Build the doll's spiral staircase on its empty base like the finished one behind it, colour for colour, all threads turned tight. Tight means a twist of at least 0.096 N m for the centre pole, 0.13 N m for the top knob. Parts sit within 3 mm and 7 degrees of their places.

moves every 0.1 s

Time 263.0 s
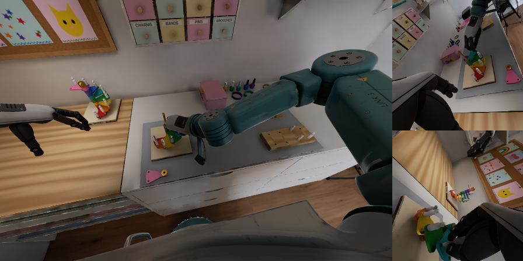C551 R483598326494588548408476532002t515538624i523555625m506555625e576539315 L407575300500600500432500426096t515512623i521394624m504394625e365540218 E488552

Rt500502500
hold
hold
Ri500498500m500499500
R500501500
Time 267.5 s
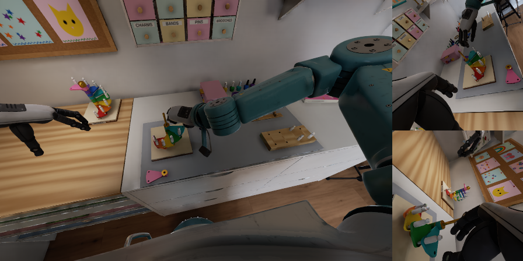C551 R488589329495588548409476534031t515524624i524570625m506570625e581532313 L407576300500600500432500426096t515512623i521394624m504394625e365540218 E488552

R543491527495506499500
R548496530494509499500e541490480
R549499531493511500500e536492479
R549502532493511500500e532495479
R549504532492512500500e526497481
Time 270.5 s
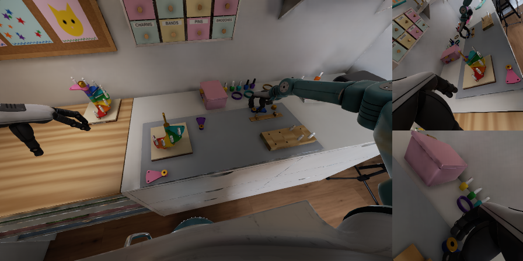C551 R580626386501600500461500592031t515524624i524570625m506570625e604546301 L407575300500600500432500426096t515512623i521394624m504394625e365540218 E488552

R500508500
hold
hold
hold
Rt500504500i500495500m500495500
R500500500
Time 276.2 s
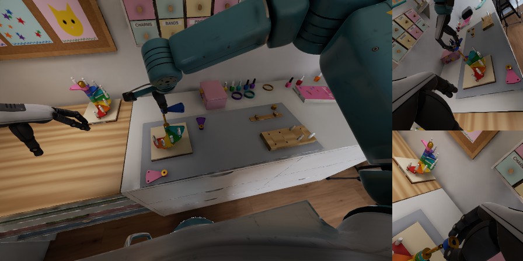C551 R470579336503600503462498592016t516530624i524561626m507560626e549508311 L407575300500600500432500426096t515512623i521394624m504394625e365540218 E488552

R496504496
R498504498502500499500
R499507499
R499509499
R500509500
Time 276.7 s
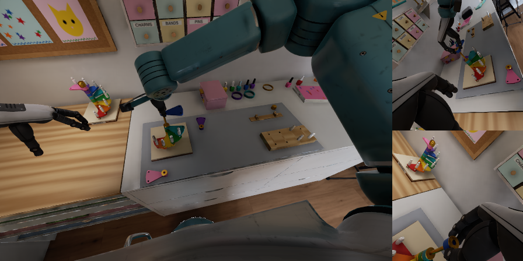C551 R469582335505600507462496592016t516530624i524561626m507560626e545510311 L407575300500600500432500426096t515512623i521394624m504394625e365540218 E488552

R500508500
R500505500
hold
R500500500
hold
hold
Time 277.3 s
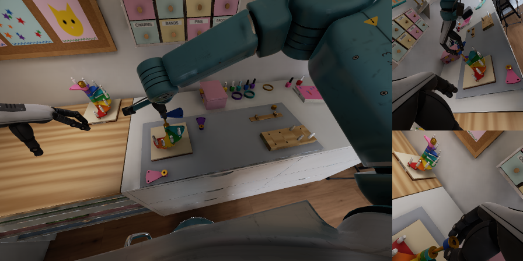C551 R469585335505600507462496592016t516530624i524561626m507560626e545511311 L407575300500600500432500426096t515512623i521394624m504394625e365540218 E488552

R500501500500500501500
R500503500
R500508500500500502500e500503501
R500513499e500506502
R500518499e498510503
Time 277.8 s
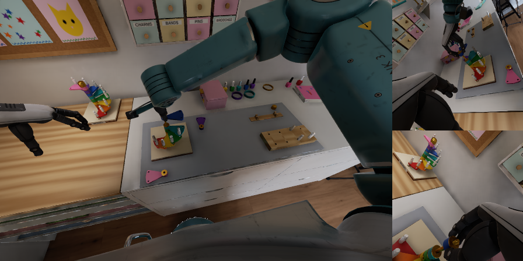C551 R469588335503600507462495592016t515530624i524561626m507560626e545512312 L407575300500600500432500426096t515512623i521394624m504394625e365540218 E488552

R500521500500500501500e497511503
R500520500e500516505
R500517500e502522506
R500511500
R500506500
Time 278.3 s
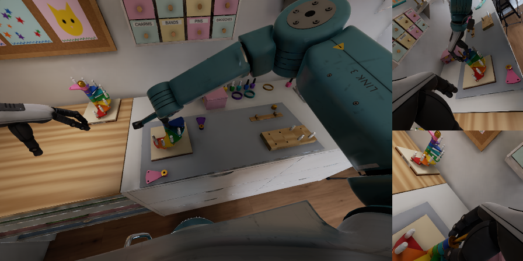C551 R469597335502600507462494592016t515530624i524561626m507560626e545520314 L407575300500600500432500426096t515512623i521394624m504394625e365540218 E488552

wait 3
Rt501506499i499495499
R500500500t500502500i500498500m500499500
R500499500t500499500i500501500m500501500
R500497500t500499500m500502500
R499491499t500498500i500502500m500502500
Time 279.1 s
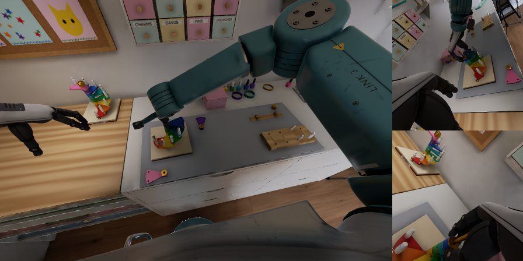C551 R469597335502600507462495592019t515528624i524563626m507561626e545520314 L407575300500600500432500426096t515512623i521394624m504394625e365540218 E488552

R500483499t500498500i500503500m500503500
R502472499t500495500i500507500m500507500
R506464499t500494499i500508499m500510499
R518462501499502500500t500496500e520476495
R531466503499505500500m500504500e530475494
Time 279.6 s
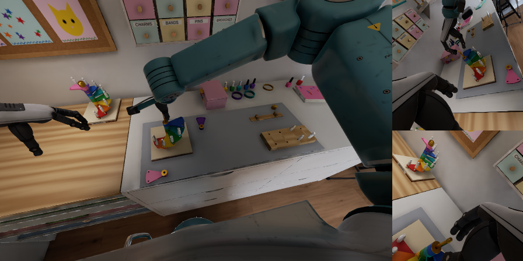C551 R473582335502600506463495593033t515522624i524571625m507570625e551512312 L407575300500600500432500426096t515512623i521394624m504394625e365540218 E488552

R545474504500507500500i500501500
R554483504499509500500
R558489505499510500500
R559493505499511500500e549494488
R560495505499512499500
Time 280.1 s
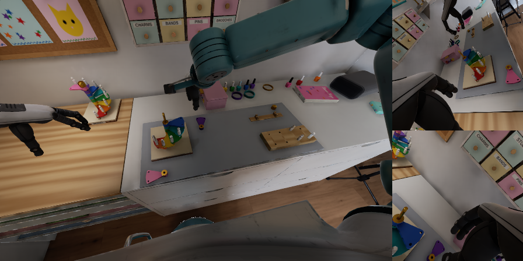C551 R497573337502600506477495597035t515522624i524572625m507572626e576506308 L407575300500600500432500426096t515512623i521394624m504394625e365540218 E488552

R560497505499513499500
R560500505499514500500
R560502505499515500500e544506479
R560503505499515500500
R559503505499515500500
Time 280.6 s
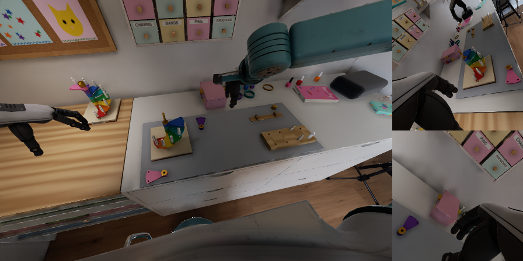C551 R533573340502600503505497600035t515522624i524572625m507572626e601509298 L407575300500600500432500426096t515512623i521394624m504394625e365540218 E488552

R559505505499514500500
R559508505499515500500
R559510505499515500500
R558511505499514500500
R558513504500514500500
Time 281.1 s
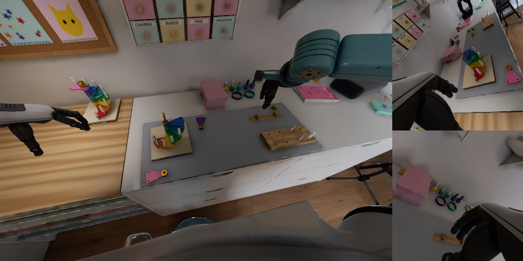C551 R564577343501600501531499595035t515522624i524572625m507572626e620522283 L407575300500600500432500426096t515512623i521394624m504394625e365540218 E488552

R558516504500514500500
R557519504500513500500
R555522505500512500500
R552526505500511500500
R549529504500510500500
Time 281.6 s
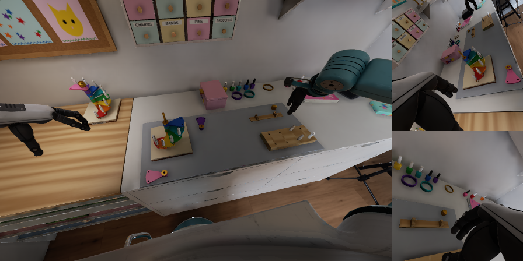C551 R594588345500600500552500585035t515522624i524572625m507572626e629534268 L407575300500600500432500426096t515512623i521394624m504394625e365540218 E488552

R542531503500508500500
R534531503500506500500
R525530502500504500500
R517527501500503500500
R509522501
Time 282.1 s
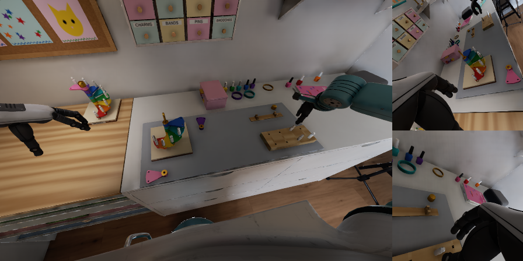C551 R611604346500600499561501579035t515522624i524572625m507572626e631538264 L407575300500600500432500426096t515512623i521394624m504394625e365540218 E488552

R504517500
R502511500
R500505500
hold
hold
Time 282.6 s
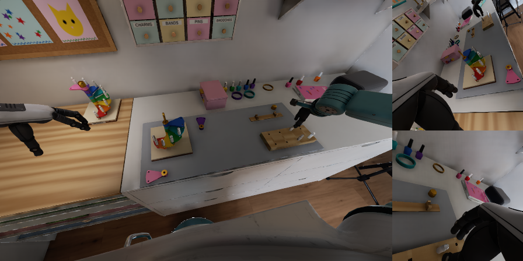C551 R612609346500600499561500579035t515522624i524572625m507572626e630538265 L407575300500600500432500426096t515512623i521394624m504394625e365540218 E488552

R500500500
hold
Rt500504500i500497500m500496500
R501502500t500506500i500495500m500494500
R501506500i500495500m500494500
R502511501t500505500i500494500m500494500
R502514501t500505500i500494500m500494500
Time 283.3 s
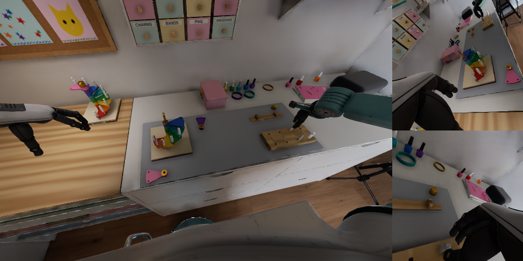C551 R613612347500600499561501579021t515528625i524565626m507564626e630538266 L407575300500600500432500426096t515512623i521394624m504394625e365540218 E488552

R501516500i500494500m500494500
R501517500t500504500i500494500m500494500
R501514500t500505500i500494500m500494500
R500509500t500505500i500494500m500494500
Rt500505500i500494500m500494500
